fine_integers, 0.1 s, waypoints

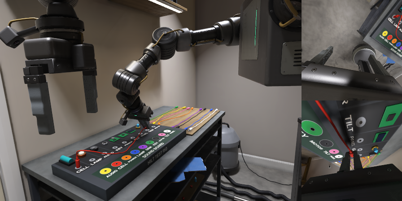R 525 -146 79, -16 -56 -81, 96 -28 0, 11. L 491 401 284, 0 0 -100, 0 -100 0, 110. Base. Camera 276 676 364, 26 -95 -19, -97 -25 -5
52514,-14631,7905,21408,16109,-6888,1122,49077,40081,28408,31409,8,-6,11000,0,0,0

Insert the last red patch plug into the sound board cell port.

52970,-9658,11647,24038,16652,-4050,16,49002,40049,28436,31415,12,9,11000,-4,0,3
